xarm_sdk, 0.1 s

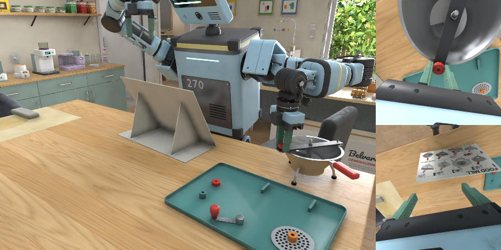R 332 -152 442, 0 0 -100, 0 100 0, 110. L 318 454 122, -1 0 -100, 59 81 0, 26. Base. Camera 1164 715 498, -75 -57 -35, -60 80 0
right.set_servo_cartesian([332.5, -151.8, 442.0, -179.9, 0.2, -180.0])
right.set_gripper_position(850)
left.set_servo_cartesian([318.5, 454.1, 121.6, -179.8, -0.5, 143.7])
left.set_gripper_position(202)
base.move(0.0, 0.0, 0.0)

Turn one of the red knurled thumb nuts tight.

right.set_servo_cartesian([332.5, -151.8, 441.9, -179.9, 0.1, -180.0])
left.set_servo_cartesian([318.7, 454.3, 121.6, -179.8, -0.5, 129.7])
left.set_gripper_position(126)
base.move(0.0, -0.1, 0.0)
